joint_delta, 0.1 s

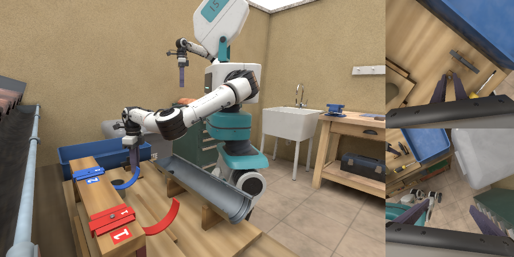R joints 21 126 12 119 -43 100 -150, 261 -355 422, 0 0 -100, 0 -100 0, 128. L joints 64 24 -76 85 67 -90 -134, 491 106 47, 0 0 -100, -20 -98 0, 20. Torso joints 368. Base. Camera 302 930 438, -9 -97 -24, -100 9 1

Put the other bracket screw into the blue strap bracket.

L500500500501500499500487 B500500500
